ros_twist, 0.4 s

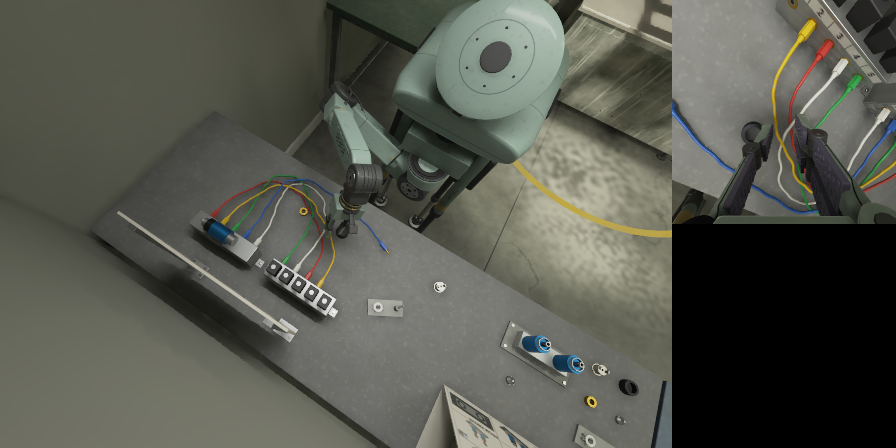R 538 -135 109, 27 -10 -96, 60 -76 25, 27. Base. Camera 835 -5 968, -34 -15 -93, -54 84 7

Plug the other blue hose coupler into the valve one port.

twist: {linear: {x: -0.119, y: 0.202, z: -0.046}, angular: {x: 0.16, y: 0.31, z: 0.63}}
gripper: {position: 0.027}
cmd_vel: {linear: {x: 0.000, y: 0.000}, angular: {z: 0.000}}
